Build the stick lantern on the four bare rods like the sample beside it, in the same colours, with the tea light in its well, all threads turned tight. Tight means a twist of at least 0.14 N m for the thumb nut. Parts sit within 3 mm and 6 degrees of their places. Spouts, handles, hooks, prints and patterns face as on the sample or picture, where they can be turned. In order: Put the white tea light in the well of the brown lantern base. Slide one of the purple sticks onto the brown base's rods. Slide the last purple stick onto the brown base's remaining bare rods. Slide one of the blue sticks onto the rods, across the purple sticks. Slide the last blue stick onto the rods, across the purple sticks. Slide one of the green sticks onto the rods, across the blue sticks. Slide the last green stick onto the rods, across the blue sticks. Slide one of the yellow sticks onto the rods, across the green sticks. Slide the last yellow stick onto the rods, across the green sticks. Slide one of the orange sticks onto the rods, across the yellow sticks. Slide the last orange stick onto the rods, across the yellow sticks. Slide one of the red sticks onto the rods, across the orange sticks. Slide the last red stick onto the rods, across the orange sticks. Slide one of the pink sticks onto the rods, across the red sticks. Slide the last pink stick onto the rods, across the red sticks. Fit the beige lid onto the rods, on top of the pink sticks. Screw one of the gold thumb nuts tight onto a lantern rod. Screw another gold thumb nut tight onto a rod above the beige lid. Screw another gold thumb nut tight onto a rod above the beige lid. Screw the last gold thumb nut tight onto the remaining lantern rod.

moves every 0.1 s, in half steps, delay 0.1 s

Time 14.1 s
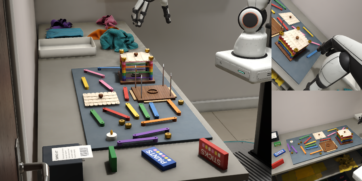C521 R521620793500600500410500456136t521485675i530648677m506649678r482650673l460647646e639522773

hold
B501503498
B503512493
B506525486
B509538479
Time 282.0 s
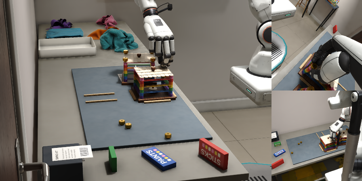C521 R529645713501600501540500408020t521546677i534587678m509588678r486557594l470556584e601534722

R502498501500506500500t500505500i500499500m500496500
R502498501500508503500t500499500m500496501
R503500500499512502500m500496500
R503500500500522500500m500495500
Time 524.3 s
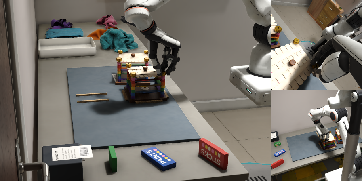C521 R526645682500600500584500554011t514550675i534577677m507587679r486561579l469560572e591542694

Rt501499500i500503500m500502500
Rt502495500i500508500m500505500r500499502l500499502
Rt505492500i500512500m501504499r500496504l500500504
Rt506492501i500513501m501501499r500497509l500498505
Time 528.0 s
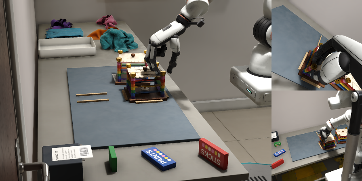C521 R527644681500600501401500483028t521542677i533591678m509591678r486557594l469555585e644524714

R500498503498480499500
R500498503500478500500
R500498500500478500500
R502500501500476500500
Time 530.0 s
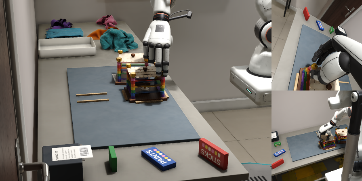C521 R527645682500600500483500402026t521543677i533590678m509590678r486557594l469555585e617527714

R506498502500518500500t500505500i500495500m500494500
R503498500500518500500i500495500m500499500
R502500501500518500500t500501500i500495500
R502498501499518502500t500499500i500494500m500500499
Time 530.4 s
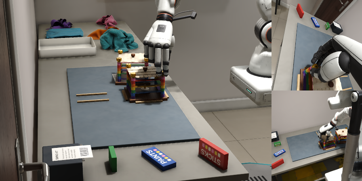C521 R528645682500600500470500405015t522548677i533584678m509586679r486557594l469555585e621526714

R502500501500516503500t501509497i499496498m500493497r500500499l501500499
R502500501502514501500t502524492i498490496m499486494r500500496l501501497
R502498501500514500500t504536485i497485493m499481491l501501496
R502498501500514500500t504533487i497486494m499482492r500500496l501501496
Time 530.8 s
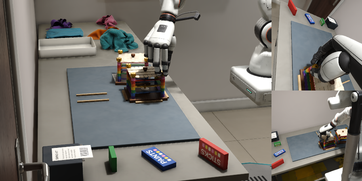C521 R528645682500600500458500409012t521550676i533580678m509586678r486557593l470556584e625525714

R502498501500514500500t504530488i497488495m499483492r500500496l501501496
R500498500500514500500t504533487i497487495m499480492r500500496
R500498500502514501500t506537484i497485494m499479490r500501496l500501497
R502498501502514501500t507539484m499478490r500501496l500500497
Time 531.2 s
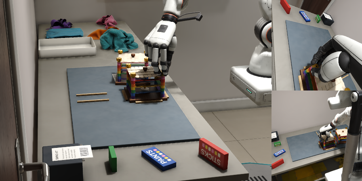C521 R528645682500600500449500414010t520551676i533579677m509586678r486557587l470557579e628525714

R502498501500514500500t507539483r499501496l500501497
R502498501500514500500m498477489r499501496l500501497
R502498501500514500500
R502498501500516500500r500502497l500501497
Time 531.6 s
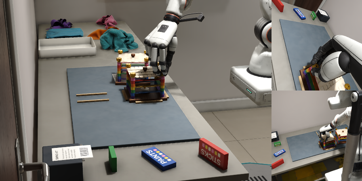C521 R528645682500600500441500420010t519552676i533578677m509587679r486558582l469558575e631524713

R499498502500518500500
R499498502500520500500
R502498501502526501500t510538483r499502499
R502498501502530501500
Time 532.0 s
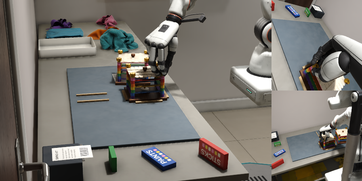C521 R528645682500600500431500428009t517552676i533578677m508586678r486560580l469559572e634524713

R500498500500534500500t512534486i497487495m500478490
R500498500500528500500t513535485i497486494m500477489
Rt514537484i497486494m500476489
Rm499476488
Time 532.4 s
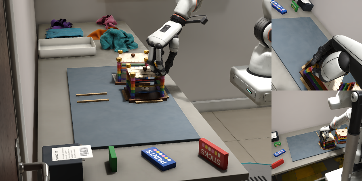C521 R528645681500600500417500445008t515553675i534577677m509587679r485561579l469559572e639524713

Rt515537484m498475488
hold
R502500501500504500500t516538483
R500500503500510500500
R500498503500516500500
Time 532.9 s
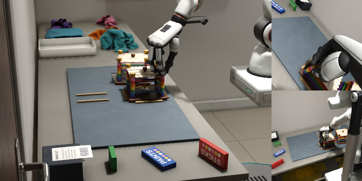C521 R528645681500600500416500446008t516553675i534577676m509587679r485561579l469559572e640524713

R499498502500516500500t517538483
R499500502500516500500
R500500503501516498500
R500500503501512498500t518538483i496486494m499475487
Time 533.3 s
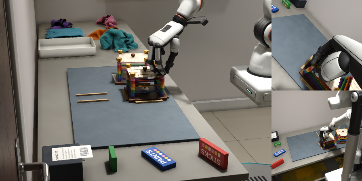C521 R528645681499600500411499455008t516553675i534577676m509587679r485561579l469559572e641523713

R499500502500506500500
hold
R500498503t519538483
hold
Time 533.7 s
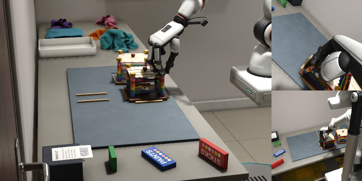C521 R528645681500600500409500459008t517552676i534577676m510587679r485561579l469559572e642523714

R500500503500506500500
R500500503500512500500t519538483m497474487
R500500503501516498500
R499498502500518500500t520539483
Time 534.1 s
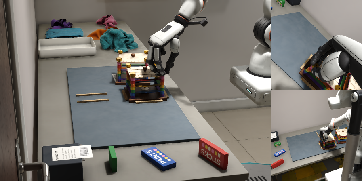C521 R528645681500600500408500462008t517552676i534577677m509587679r485561579l469559572e642523714

R499498502500520500500
R503500502500520500500t492527487i497488495m502483492
R502498501500520500500i496481493m501498500
R502500501500520500500
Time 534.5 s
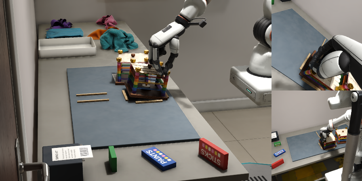C521 R528645681500600500403499475000t535566672i534580677m507566669r485561579l469559572e643524714

R502502501501518498500
R503502502501516498500
R504500501500510500500
R504500501
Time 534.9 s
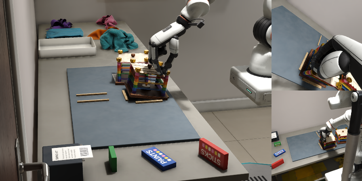C521 R527644681500600500401500488000t533566672i533580678m508566670r485561579l469559572e643523714

Rt494526487i496479492m500496499
hold
hold
Ri497478491
